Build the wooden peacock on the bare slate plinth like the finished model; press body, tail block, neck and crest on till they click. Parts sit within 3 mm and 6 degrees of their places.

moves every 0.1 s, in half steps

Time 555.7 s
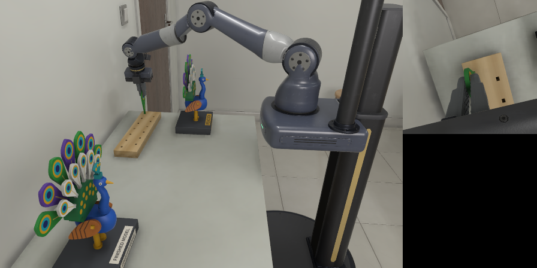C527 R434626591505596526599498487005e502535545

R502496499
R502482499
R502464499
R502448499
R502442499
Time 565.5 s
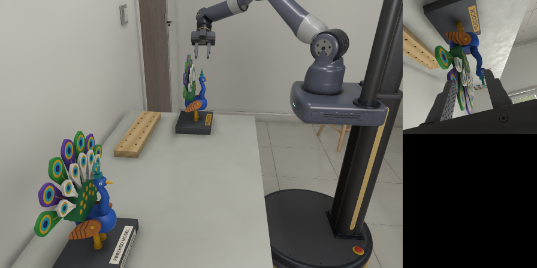C527 R502587611493564424600499490047e563515607

R578436474
R569444479
R552458484
R527478492
R509492495
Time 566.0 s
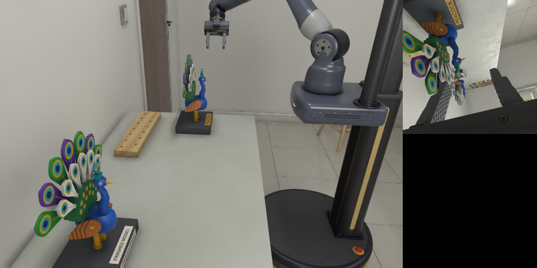C527 R515576607493564424600499490059e574499601

hold
hold
hold
hold
hold
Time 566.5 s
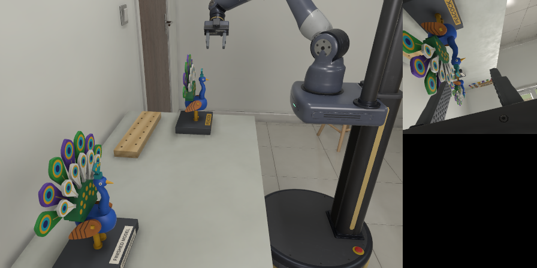C527 R515576607494564424600499491059e574499600

hold
hold
hold
hold
hold
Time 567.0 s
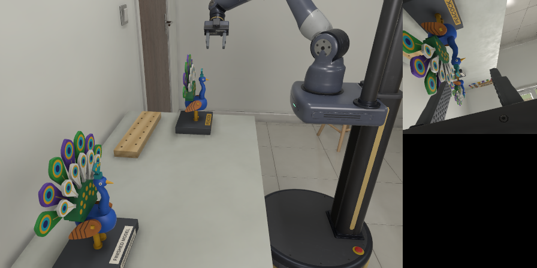C527 R515576607494564424600499491059e574499600

done
